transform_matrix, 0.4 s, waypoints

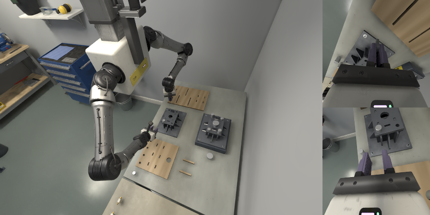R 182 -154 115, 7 85 -53, 100 -8 1, 30. L 184 173 108, 0 1 -100, 88 48 0, 6. Base. Camera 556 -600 1022, -34 55 -76, 91 38 -13
right matrix: 0.038 0.997 0.072 0.182 0.524 -0.081 0.848 -0.154 0.851 0.005 -0.526 0.115; gripper: 0.030
left matrix: -0.476 0.879 0.001 0.184 0.879 0.476 0.006 0.173 0.005 0.003 -1.000 0.108; gripper: 0.006
base: 0.000 0.000 0.000

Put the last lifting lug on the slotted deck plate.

right matrix: -0.223 0.959 -0.172 0.169 0.744 0.282 0.606 -0.251 0.630 0.007 -0.777 0.091
left matrix: -0.799 0.601 -0.003 0.209 0.601 0.799 0.006 0.093 0.006 0.003 -1.000 0.135; gripper: 0.000
